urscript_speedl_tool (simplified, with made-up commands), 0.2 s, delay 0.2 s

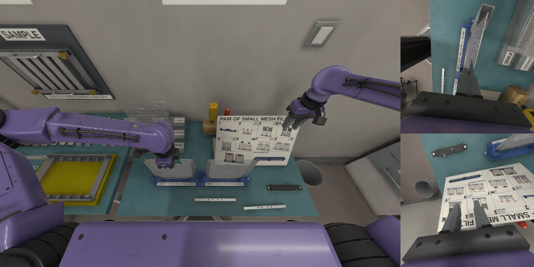R 376 439 348, 0 100 0, -100 0 0, 31. L -122 530 216, 0 100 0, 0 0 100, 1. Base. Head 0 55. Camera 1450, 0 82 57, 100 0 0

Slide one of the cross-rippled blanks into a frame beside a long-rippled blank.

right: speedl(in_tool([0.000, 0.000, 0.000, 0.00, 0.00, 0.00]), a=5)
right: rq_move(170)
left: speedl(in_tool([0.000, 0.000, 0.000, 0.00, 0.00, 0.00]), a=5)
left: rq_move(195)
set_base([0.000, 0.000, 0.00])
set_head([0.00, 0.00])
